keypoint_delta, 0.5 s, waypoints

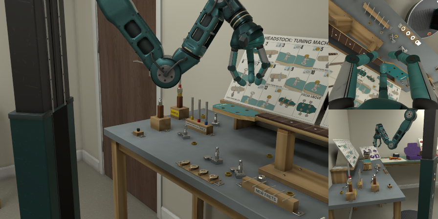R 247 209 1092, 13 99 -1, -67 10 74, 30, tips 0 -24 153, 20 11 152, -20 12 153. Base. Camera 1362, 0 26 96, 100 0 0

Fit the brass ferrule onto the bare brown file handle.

R500500501503500496497501503t500499500i500501500m500500500 B549508686
